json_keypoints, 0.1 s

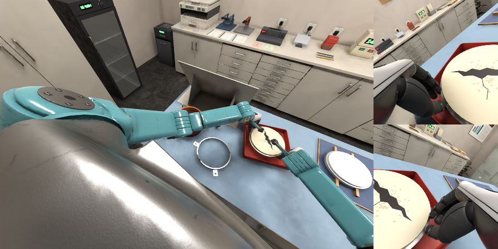R 557 -143 45, 18 16 -97, 85 -52 7, 13, tips 13 34 123, 20 62 125, 4 62 125. L 610 31 44, 5 -24 -97, -100 7 -6, 13, tips 14 -34 124, 20 -62 125, 4 -62 125. Base. Camera 96 48 614, 42 38 -82, 67 -74 0
{"right": {"points": [535.3, -162.1, 160.9, 542.8, -134.0, 43.3, 571.1, -151.1, 45.7], "thumb": [13.3, 33.6, 123.5], "index": [20.4, 61.8, 125.3], "middle": [3.8, 61.7, 124.8]}, "left": {"points": [604.2, 59.4, 160.2, 593.5, 32.1, 42.7, 626.0, 29.8, 44.8], "thumb": [13.6, -34.1, 123.7], "index": [20.1, -61.8, 124.9], "middle": [4.0, -61.7, 125.2]}, "base": [0.0, 0.0, 0.000]}

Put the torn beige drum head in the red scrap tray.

{"right": {"points": [535.0, -158.8, 142.7, 542.6, -129.5, 25.3, 571.8, -146.9, 27.8], "thumb": [15.4, 33.1, 123.9], "index": [21.3, 60.7, 125.1], "middle": [3.9, 61.0, 124.9]}, "left": {"points": [603.7, 55.9, 142.0, 592.8, 27.8, 24.6, 626.3, 25.3, 26.9], "thumb": [15.2, -33.0, 123.8], "index": [20.7, -61.0, 124.8], "middle": [4.0, -61.8, 125.2]}, "base": [0.0, 0.1, 0.000]}
